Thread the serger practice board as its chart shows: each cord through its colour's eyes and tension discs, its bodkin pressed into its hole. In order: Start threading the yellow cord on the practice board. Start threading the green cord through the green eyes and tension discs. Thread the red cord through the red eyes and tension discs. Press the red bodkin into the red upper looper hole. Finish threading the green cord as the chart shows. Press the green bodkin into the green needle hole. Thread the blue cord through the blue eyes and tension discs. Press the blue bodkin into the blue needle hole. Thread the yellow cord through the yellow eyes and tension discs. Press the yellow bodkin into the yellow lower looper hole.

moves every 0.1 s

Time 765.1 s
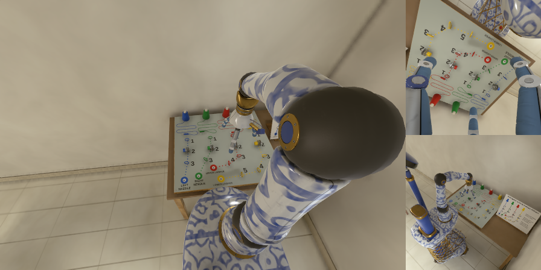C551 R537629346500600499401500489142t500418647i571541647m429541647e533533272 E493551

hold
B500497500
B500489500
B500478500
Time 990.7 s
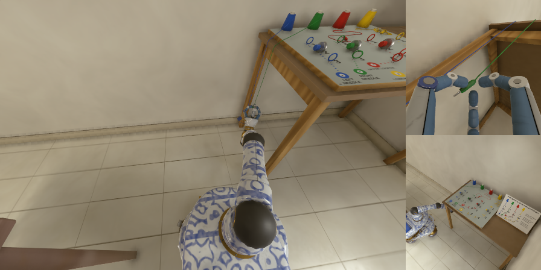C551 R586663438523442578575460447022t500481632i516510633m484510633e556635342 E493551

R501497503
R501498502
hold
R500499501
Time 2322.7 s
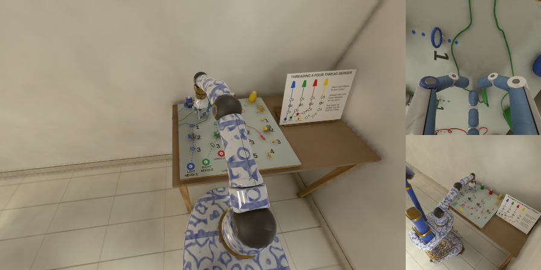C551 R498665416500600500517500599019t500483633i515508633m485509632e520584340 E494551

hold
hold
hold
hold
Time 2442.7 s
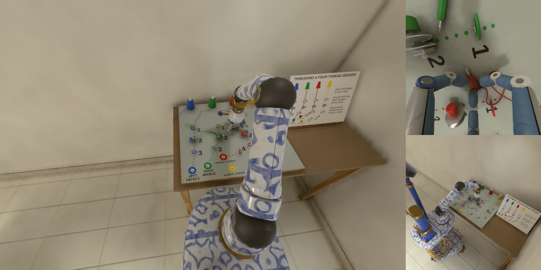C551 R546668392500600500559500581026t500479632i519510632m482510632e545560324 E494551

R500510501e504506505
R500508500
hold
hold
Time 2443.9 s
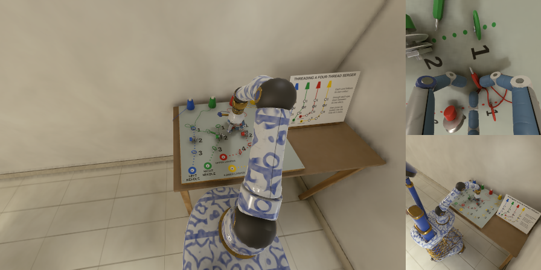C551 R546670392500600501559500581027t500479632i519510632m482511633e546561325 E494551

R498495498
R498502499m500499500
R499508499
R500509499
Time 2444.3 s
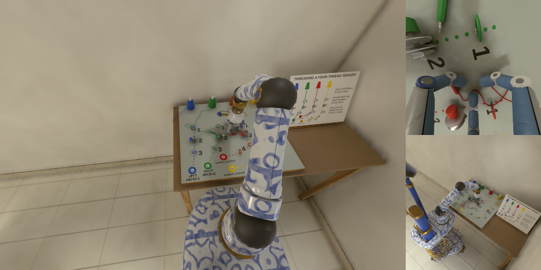C551 R545670391500600500559500581026t500479632i519510632m482511633e545560325 E494551

R500505500
hold
R500500500
hold
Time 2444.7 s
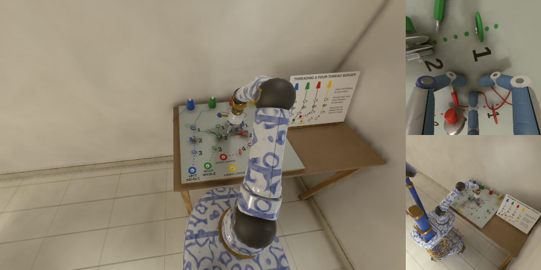C551 R545671391500600500559500581026t500479632i519510632m482510633e545561325 E494551

hold
hold
hold
hold
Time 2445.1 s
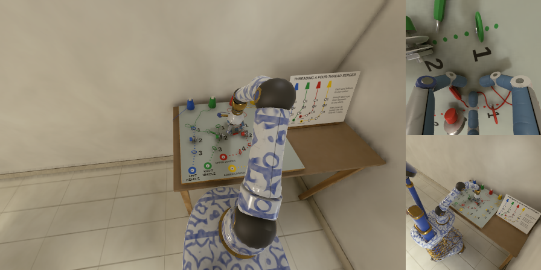C551 R545671391500600500559500581026t500479632i519510632m482510633e545561325 E494551

R500494500
R500489499500498500500
R502492497500492500500
R504497495499486500500
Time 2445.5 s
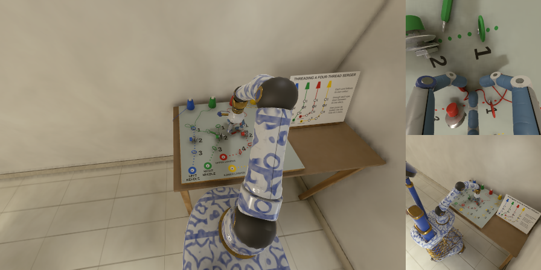C551 R546668391500600501555500584026t500479632i519510632m482510633e546559324 E494551

R505499494499484500500
R505500493500483499500
R506500493501483500500
R505500493500483500500
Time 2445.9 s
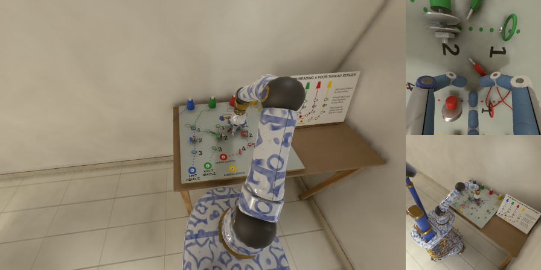C551 R548668388500600500532500595026t500479632i519510632m482510633e549558322 E494551

R506500494500483500500
R504501494500484500500
R503505496500490500500
R501509499
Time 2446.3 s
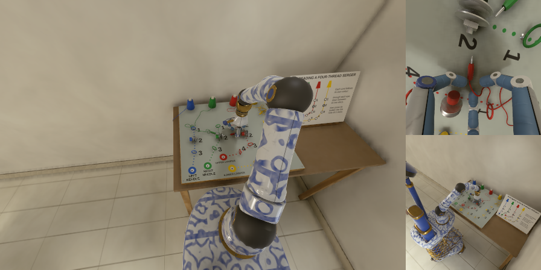C551 R549669385500600500510500599026t500479632i519510632m482510633e551558321 E494551

R500508500
hold
hold
hold
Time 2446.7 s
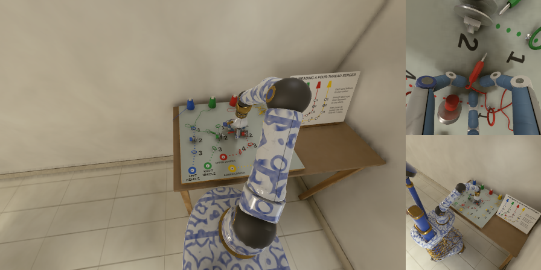C551 R549671385500600500510500599026t500479632i519510632m482510633e551559321 E494551

hold
hold
hold
R500494500
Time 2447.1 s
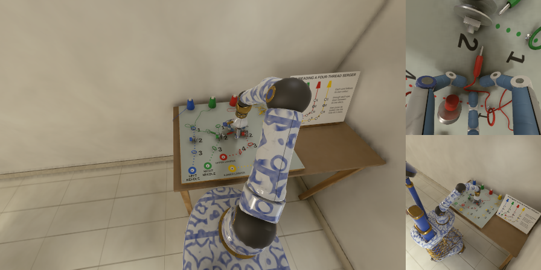C551 R549671385500600500510500599026t500479632i519510632m482510633e551559321 E494551

R499489500
R495491498
R491498496
R493506496
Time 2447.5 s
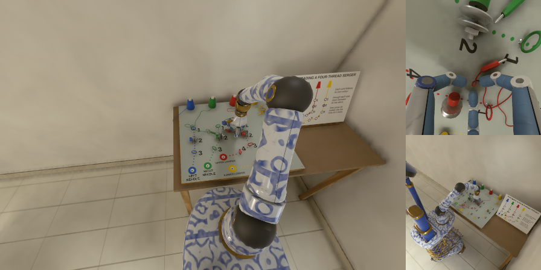C551 R547669385500600500510500599026t500479632i519510632m482510633e550557320 E494551

R498510499
R500507500
R500502500
hold
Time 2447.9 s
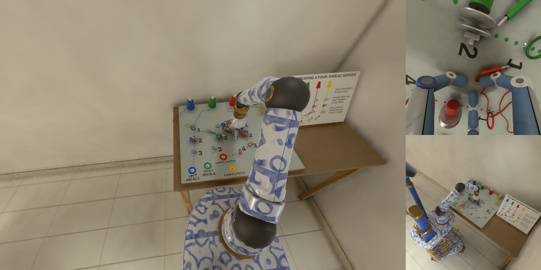C551 R547671384500600500510500599026t500479632i519510632m482510633e550558321 E494551

hold
hold
hold
hold
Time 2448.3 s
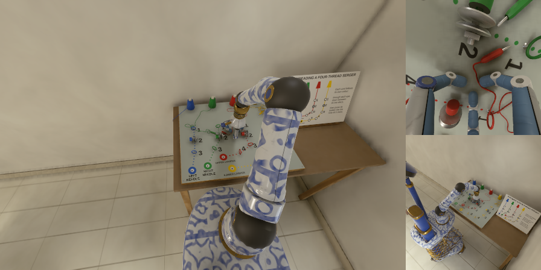C551 R547671384500600500510500599026t500479632i519510632m482510633e550558321 E494551

R500494500
R498489500
R490491503
R482498506
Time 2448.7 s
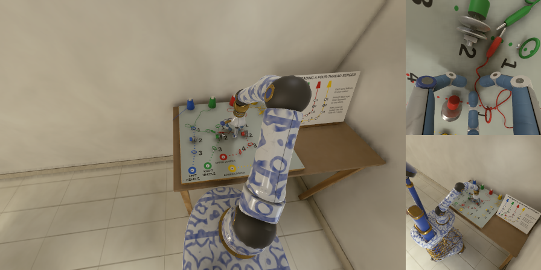C551 R545668385500600500510500599026t500479632i519510632m482510633e549557320 E494551

R486506504
R495510501
R500507500
R500503500
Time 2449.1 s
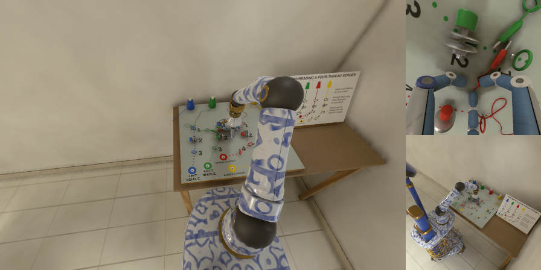C551 R542671386500600500510500599026t500479632i519510632m482510633e547558322 E494551

hold
hold
hold
Rm500501500
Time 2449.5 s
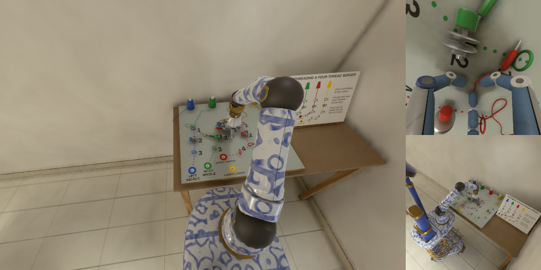C551 R542671386500600500510500599026t500479632i519510632m482510633e547558322 E494551

hold
hold
R500496500
R500491500
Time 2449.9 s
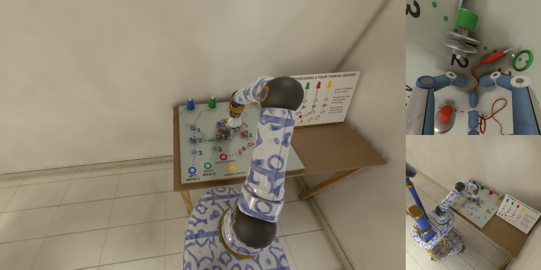C551 R542671386500600500510500599026t500479632i519510632m482511633e547558322 E494551

R495491500500495500500
R487495501500488500500
R482498501500485500500
R481500500500484500500e499502502
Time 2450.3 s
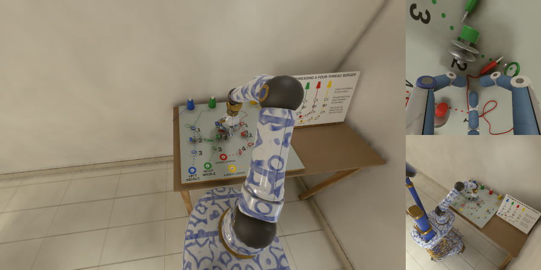C551 R537668386500600500496500600026t500479632i519510632m482511633e546557321 E494551

R486504500500487500500e500504503
R494509500e500505505
R499509500500499500500e500504504
Re501502502
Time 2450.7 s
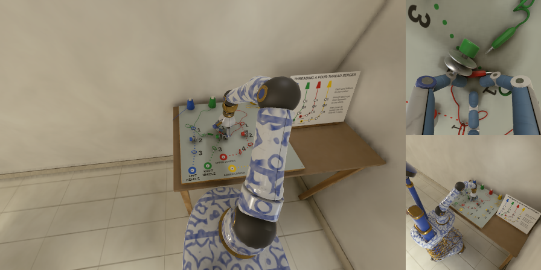C551 R533671386500600500484500599026t500479632i519510632m482511633e546559323 E494551

hold
hold
hold
hold
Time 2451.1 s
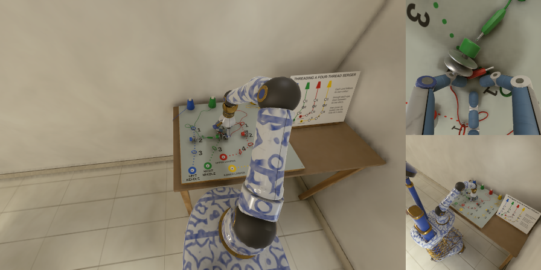C551 R533671386500600500484500599026t500479632i519510632m482511633e546559323 E494551

hold
hold
R500494500
R500489500500499500500
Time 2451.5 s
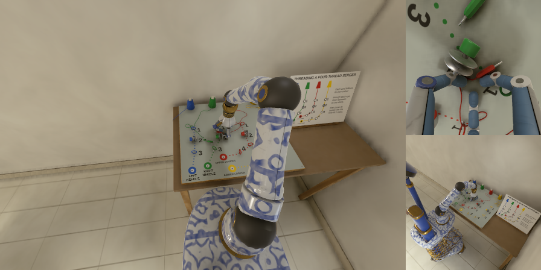C551 R533670386500600500484500599026t500479632i519510632m482511633e546559323 E494551

R498492499500493500500
R497497499500486500500
R497499499500483500500
R497500498500483500500
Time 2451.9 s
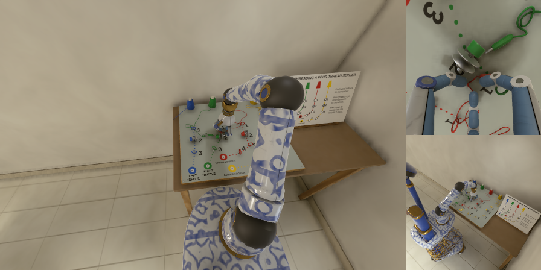C551 R532668386500600500467500595026t500479632i519510632m482511633e547558322 E494551

R496500498500483500500
R497500498500483500500
R497500498500483500500
R497501498500484500500
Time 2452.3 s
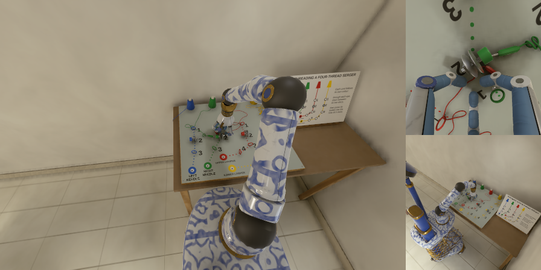C551 R531668385500600500444500583026t500479632i519510632m482511633e549558322 E494551

R498506499500490500500
R499510500
R500507500
hold
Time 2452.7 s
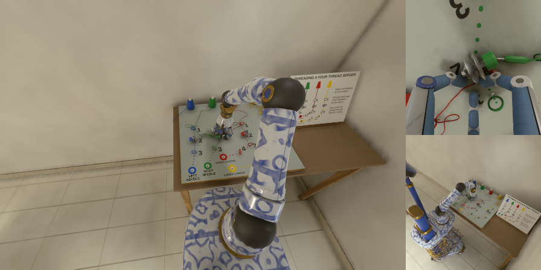C551 R530671385499600500437500577026t500479632i518510632m482511633e549559323 E494551

Ri500501501
R500502500
hold
Ri500501502
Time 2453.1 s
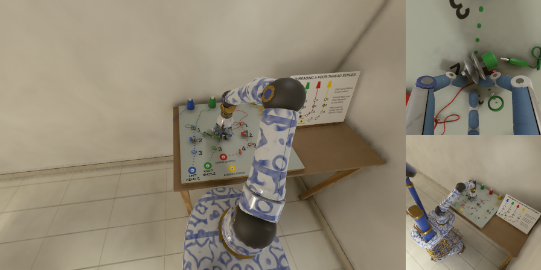C551 R530671385499600500437499577026t500479632i518510632m482511633e549559323 E494551

hold
hold
hold
hold
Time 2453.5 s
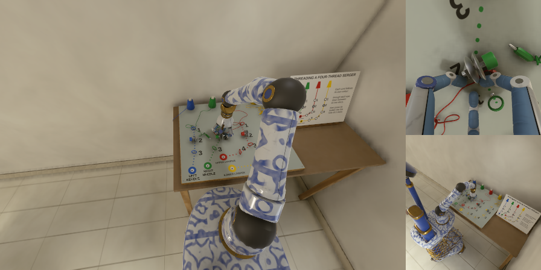C551 R530671385499600500437499577026t500479632i518510633m482511633e550559323 E494551

hold
hold
hold
hold
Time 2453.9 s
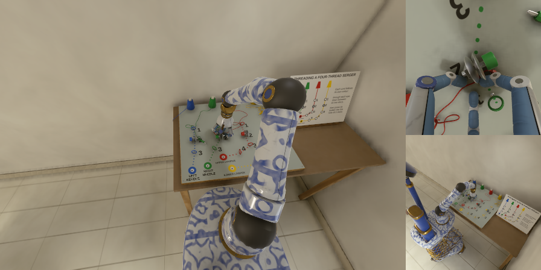C551 R530671385499600500437499577026t500479632i518510633m482511633e550559323 E494551

hold
hold
hold
hold
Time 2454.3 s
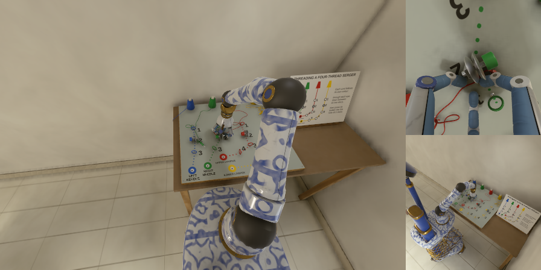C551 R530671385499600500437499577026t500479632i518510633m482511633e550559323 E494551

hold
hold
hold
hold
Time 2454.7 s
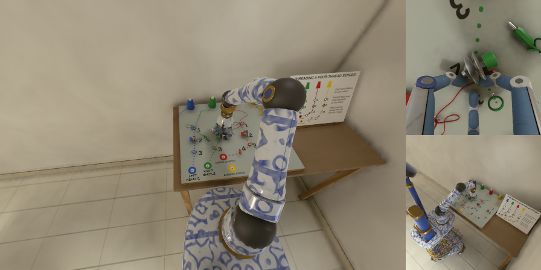C551 R530671385499600500437499577026t500479632i518510633m482511633e550559323 E494551

hold
hold
hold
Ri501501501
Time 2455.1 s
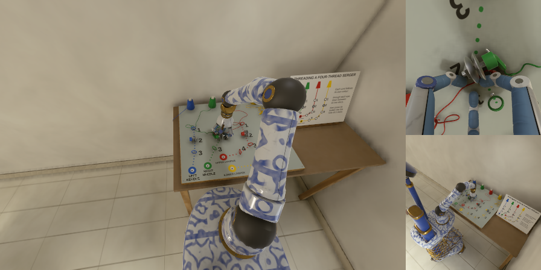C551 R530671385499600500437499577026t500479632i518510633m482511633e550559323 E494551

hold
hold
hold
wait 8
Ri500501500
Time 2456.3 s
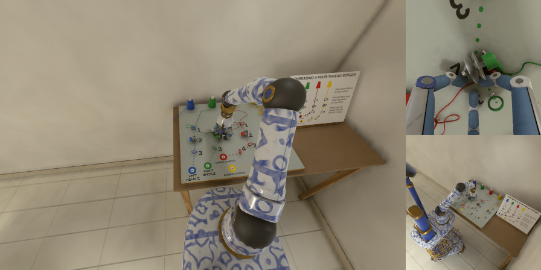C551 R530671385499600500437499577026t500479632i518510633m482511633e550559323 E494551

hold
hold
hold
hold
Ri501502501
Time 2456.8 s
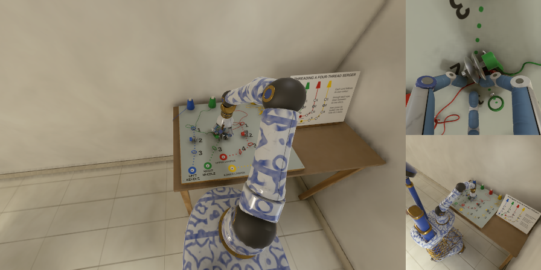C551 R530671385499600500437499577026t500479632i518510632m482511633e549559323 E494551

hold
hold
hold
hold
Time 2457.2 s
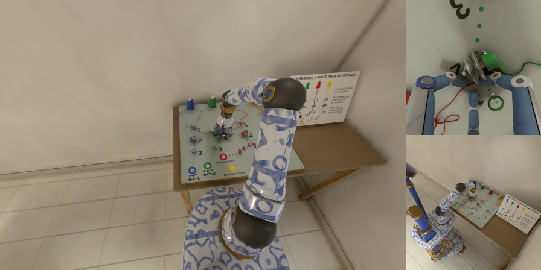C551 R530671385499600500437499577027t500479632i518511632m482511633e549559323 E494551

hold
Ri500501501
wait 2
Ri500501502
hold
